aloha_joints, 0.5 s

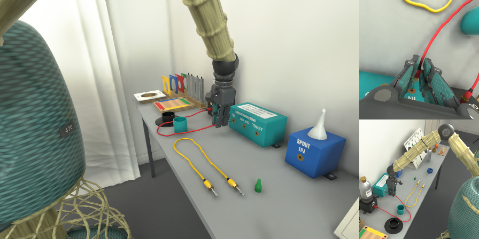R joints 131 -11 41 93 -26 -44 31, 661 231 58, -5 9 -99, -40 91 11, 13. Torso joints 493. Camera 540 -441 365, -6 92 -39, 100 3 -7
[2.293, -0.188, 0.710, 1.629, -0.445, -0.761, 0.539, 0.11, 0.493]

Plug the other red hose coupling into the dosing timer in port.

[2.262, -0.206, 0.702, 1.551, -0.440, -0.793, 0.524, 0.00, 0.493]
